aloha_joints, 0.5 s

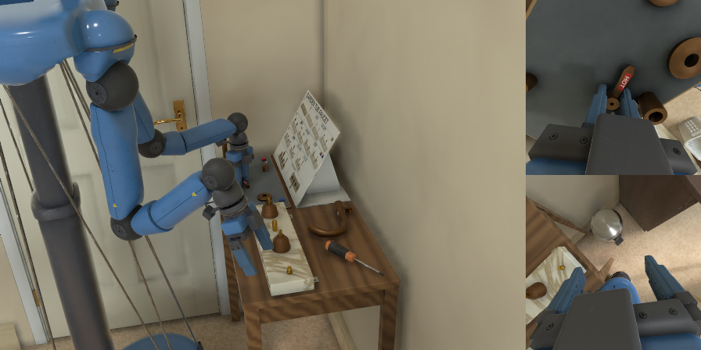R joints 40 -10 140 0 -108 0, 330 -426 219, 29 -24 -93, -64 -77 0, 94. L joints 14 10 84 0 -94 -76, 484 314 25, 0 0 -100, -88 -47 0, 23. Torso joints 771. Base. Camera 52 -1477 1009, 24 85 -47, 95 -30 -6
[0.240, 0.167, 1.474, 0.000, -1.643, -1.320, 0.24, 0.702, -0.168, 2.437, 0.005, -1.883, -0.005, 1.00, 0.771, 0.000, 0.000, 0.000]

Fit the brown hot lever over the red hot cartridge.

[0.072, 0.142, 1.618, 0.039, -1.757, -0.352, 0.00, 0.701, -0.169, 2.437, 0.004, -1.883, -0.005, 1.00, 0.771, 0.000, 0.000, 0.000]
